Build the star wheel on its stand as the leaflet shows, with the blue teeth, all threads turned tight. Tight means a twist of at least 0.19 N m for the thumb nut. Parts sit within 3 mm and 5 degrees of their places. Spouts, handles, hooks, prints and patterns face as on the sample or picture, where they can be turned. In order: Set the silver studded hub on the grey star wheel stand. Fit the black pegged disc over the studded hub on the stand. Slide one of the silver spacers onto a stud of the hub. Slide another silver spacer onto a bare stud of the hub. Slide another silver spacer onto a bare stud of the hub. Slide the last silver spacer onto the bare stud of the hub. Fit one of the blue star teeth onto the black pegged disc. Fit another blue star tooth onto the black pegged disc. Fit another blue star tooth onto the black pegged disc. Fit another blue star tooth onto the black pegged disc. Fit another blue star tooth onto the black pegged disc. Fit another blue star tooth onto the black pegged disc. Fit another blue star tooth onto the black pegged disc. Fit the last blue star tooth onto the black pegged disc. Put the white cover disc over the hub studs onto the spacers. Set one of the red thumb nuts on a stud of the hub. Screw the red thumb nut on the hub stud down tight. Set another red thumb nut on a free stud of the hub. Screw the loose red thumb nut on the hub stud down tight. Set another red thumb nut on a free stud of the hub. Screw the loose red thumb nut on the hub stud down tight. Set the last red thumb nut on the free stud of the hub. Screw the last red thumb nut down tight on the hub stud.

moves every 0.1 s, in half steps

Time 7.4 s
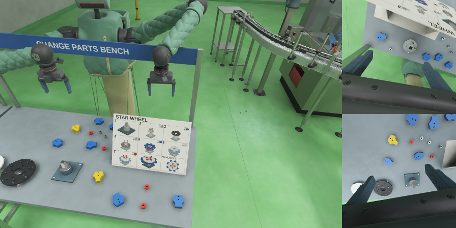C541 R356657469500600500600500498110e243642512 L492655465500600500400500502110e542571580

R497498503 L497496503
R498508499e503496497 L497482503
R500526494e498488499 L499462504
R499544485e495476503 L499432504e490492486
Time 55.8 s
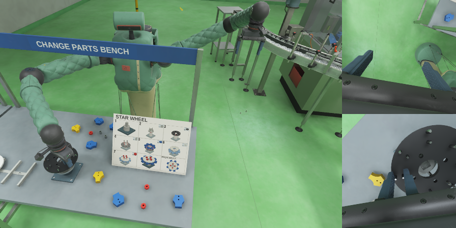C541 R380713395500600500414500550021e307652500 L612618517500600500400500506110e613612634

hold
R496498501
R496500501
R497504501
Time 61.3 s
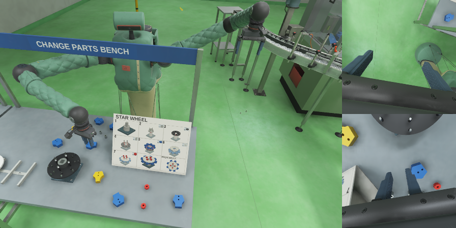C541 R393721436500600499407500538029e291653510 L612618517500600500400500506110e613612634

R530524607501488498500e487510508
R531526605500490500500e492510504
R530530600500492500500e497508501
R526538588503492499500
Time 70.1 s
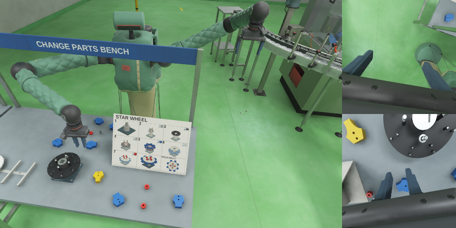C541 R386717429499599488400499502030e287652513 L612618517500600500400500506110e613612634

R573520566484482499500
R572520564484482499500
R573522566484480497500e520508483
R573524566484482497500e523506482
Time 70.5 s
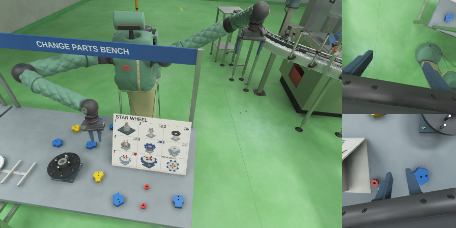C541 R402722442502597476401500488030e288653512 L612618517500600500400500506110e613612634

R573526566486484498500
R566530562489486496500
R557534552490488497500
R540536538492492498500
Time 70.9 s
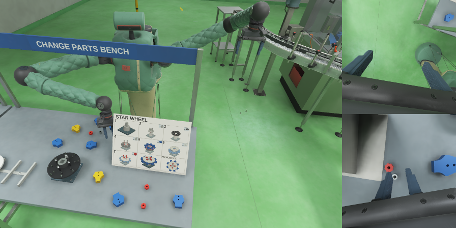C541 R417729455507594468402500478030e293656508 L612618517500600500400500506110e613612633

R519528519
R504520508
hold
hold
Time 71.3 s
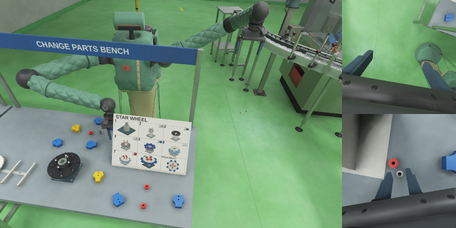C541 R419734457508594466403500476030e294659507 L611618517500600500400500506110e613612633

hold
R499508502
R499518502e509510492
R499532502e511514491
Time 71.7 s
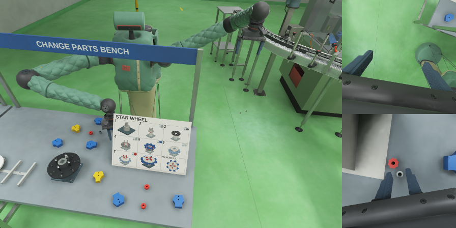C541 R419736457508594466403500476030e295660506 L612618517500600500400500506110e613612634

R497536501
R497526503
hold
hold
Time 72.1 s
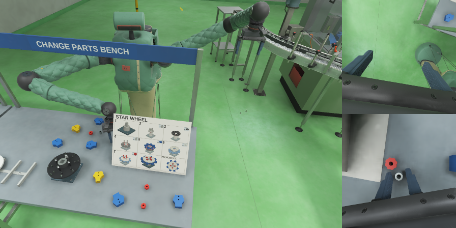C541 R419741457508594467403500476030e295662506 L611618517500600500400500506110e613612634

hold
R499496502500498500471
hold
R499498502500500500500
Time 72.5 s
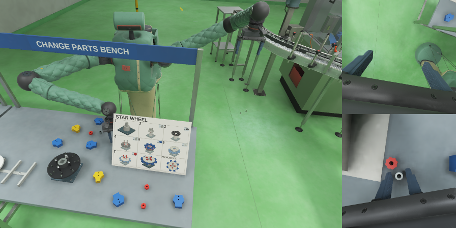C541 R419741457508594467403500476028e295662506 L612618517500600500400500506110e613612633

hold
hold
hold
R497496501
R497484501
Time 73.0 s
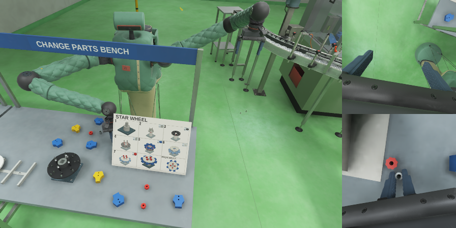C541 R419741457508594467403500476015e295662506 L612618517500600500400500506110e613612633

R494470498500498500500
R477454482500490500500
R452446461500478500500
R433448447501468498500e454478538
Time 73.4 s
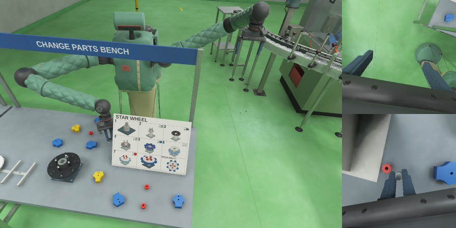C541 R413731451512594468406500465015e290659510 L612618517500600500400500506110e613612633

R425456440501462498500
R424462437500458500500
R424464435498456499500
R424464435498454499500
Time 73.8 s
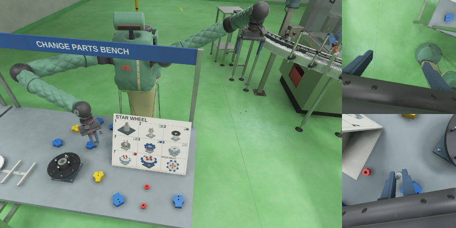C541 R399725439520594473419500441015e280657519 L611618517500600500400500506110e613612634

R424466437500452500500
R421464438499450502500
R423464439497452501500
R421464438498452499500e501508498
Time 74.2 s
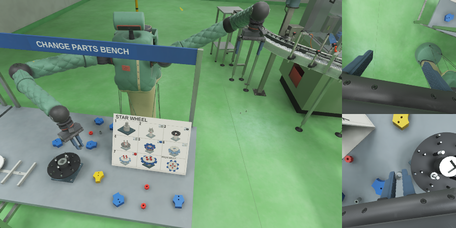C541 R383718425528594481444500417015e275659523 L612618517500600500400500506110e613612634

R419464438500452500500e510508489
R420464436500456500500e516504484
R422470436498460499500
R428482443497468501500
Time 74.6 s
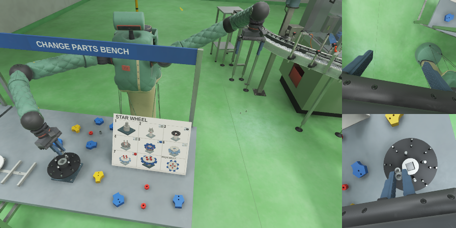C541 R364710410534594492476500403015e276659522 L612618517500600500400500506110e613612634

R439498455499476502500
R464510476500486500500
R485516493
R497510501
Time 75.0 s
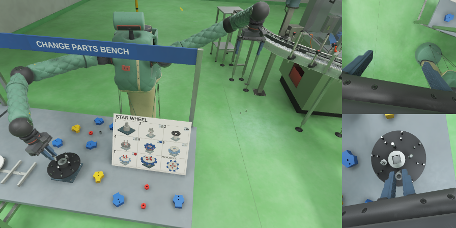C541 R358713405534594495485500401015e278662519 L611618517500600500400500506110e613612634

R499502502499500502500
hold
hold
hold
R499498504
